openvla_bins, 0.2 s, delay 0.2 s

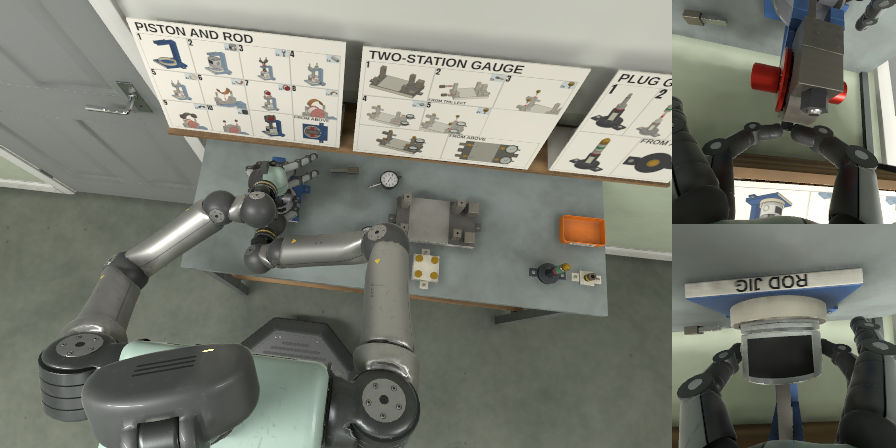R -168 -75 1319, 11 -70 71, -99 -12 3, 77, tips 0 -52 145, 23 78 145, 0 43 145, -23 77 145. L -156 -154 1171, 4 -53 85, -100 1 6, 7, tips 0 16 129, 23 -102 129, 0 -9 131, -23 -102 129. Base. Camera 1307, 0 -27 -96

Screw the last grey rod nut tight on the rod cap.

128 128 128 128 128 128 125 128 128 128 128 128 128 128 128 128 128 128 128 127 128 129 128 141 179 0 128 128 127 128 132 131 128 130 126 128 131 131 128 128 128
